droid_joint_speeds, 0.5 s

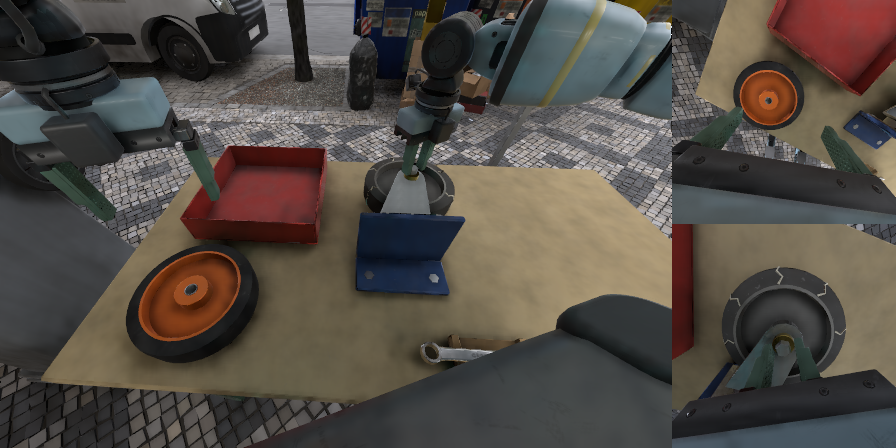R joints -37 133 72 89 104 -87 -150, 568 -302 129, 1 1 -100, 18 -98 0, 29. L joints 148 31 -92 101 -67 97 -110, 477 123 229, 0 0 -100, 0 -100 0, 110. Torso joints 328. Base. Camera 214 -22 425, 63 -19 -76, -29 -96 0

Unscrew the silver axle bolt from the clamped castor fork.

[0.05, 0.01, -0.08, -0.01, 0.05, 0.04, 2.04, 0.74, 0.00, 0.00, 0.00, 0.00, 0.00, 0.00, 0.00, 0.00, -0.001, 0.000, 0.000, 0.000]
